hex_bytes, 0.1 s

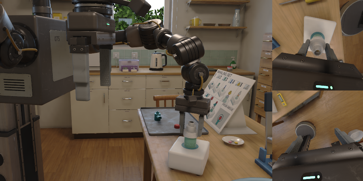R -72 82 411, 0 100 0, -16 0 -99, 110. L 197 315 777, 0 100 -1, -88 0 48, 52. Base. Camera 442, 0 21 98, 100 -1 0

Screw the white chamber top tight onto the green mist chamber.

8008008008008008000007F57FF8018097EAAA989D800800800
